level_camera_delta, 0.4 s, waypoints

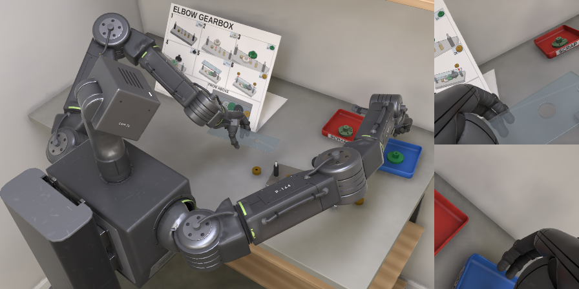R 395 986 1034, 0 100 1, 65 -1 76, 27, tips 13 19 104, 20 59 105, 5 59 105, -8 33 55, -18 33 50. L -14 956 1029, 20 97 -10, -45 0 -90, 36, tips 13 -11 104, 20 -64 105, 5 -56 105, -9 -36 47, -18 -35 43. Base. Camera 1909, -6 69 73, 100 8 0

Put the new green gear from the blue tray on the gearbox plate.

R520510478500501500501t500499500i500500500m500500500r500500500l500500500 L500500500501500500486t500488498i499506500m500506498r501501501l501501500 B500500500
